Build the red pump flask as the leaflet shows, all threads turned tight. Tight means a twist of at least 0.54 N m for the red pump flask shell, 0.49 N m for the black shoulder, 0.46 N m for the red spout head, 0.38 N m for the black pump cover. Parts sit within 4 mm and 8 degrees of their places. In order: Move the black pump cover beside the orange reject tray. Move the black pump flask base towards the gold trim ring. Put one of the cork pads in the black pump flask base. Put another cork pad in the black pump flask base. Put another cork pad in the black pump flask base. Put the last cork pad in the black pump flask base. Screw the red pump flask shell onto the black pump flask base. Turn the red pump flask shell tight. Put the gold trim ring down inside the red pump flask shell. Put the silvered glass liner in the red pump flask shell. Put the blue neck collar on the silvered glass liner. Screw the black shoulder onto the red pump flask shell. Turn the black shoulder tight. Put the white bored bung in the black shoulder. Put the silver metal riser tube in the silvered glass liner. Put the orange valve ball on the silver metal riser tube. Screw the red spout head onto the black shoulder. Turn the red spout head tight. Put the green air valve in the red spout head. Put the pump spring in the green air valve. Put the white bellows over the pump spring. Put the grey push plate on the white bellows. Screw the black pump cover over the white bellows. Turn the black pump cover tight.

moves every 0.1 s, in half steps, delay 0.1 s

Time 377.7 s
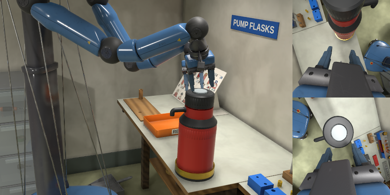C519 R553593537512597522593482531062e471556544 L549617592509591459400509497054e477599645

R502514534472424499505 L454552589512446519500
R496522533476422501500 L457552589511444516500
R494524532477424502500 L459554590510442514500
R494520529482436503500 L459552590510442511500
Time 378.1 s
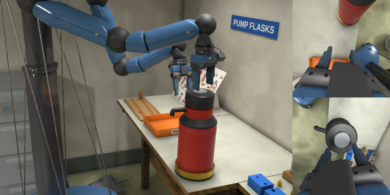C519 R553596543503600508565492575067e474554552 L540627609513594469408499461054e463606653

R494516522486450503500 L459552590509442508500
R495508511493474503500 L457550589509440508500
R496502502497492501500 L455550588509440508500
L457550589509440508500
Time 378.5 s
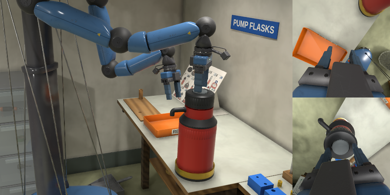C519 R552599547500600500540500592067e474555556 L530640631517597484439498421054e447610660

L459548585507444507500
L467540569506454506500
L475528548504468505500
L487514525503484502500
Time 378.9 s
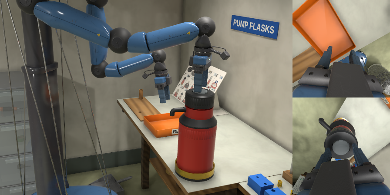C519 R552599547500600500540500592067e474555556 L523648645517598493468499405054e436610662

hold
L500500500502500501500
hold
R500502500
